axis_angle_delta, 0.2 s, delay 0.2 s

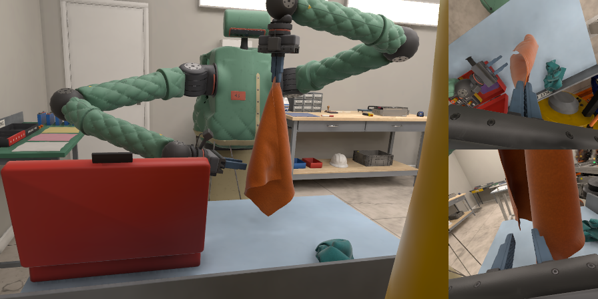R 634 -160 219, -9 98 -18, 100 9 0, 30. L 666 -72 492, 0 1 -100, 68 73 0, 2. Base. Camera 1623 -450 504, -95 23 -22, 22 97 4

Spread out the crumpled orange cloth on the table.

right position: 0.0 0.1 0.0
left position: 0.0 0.0 0.0; rotation: -0.05 0.12 -0.99 0.1; gripper: 0.0
base: 0.0 0.0 0.0
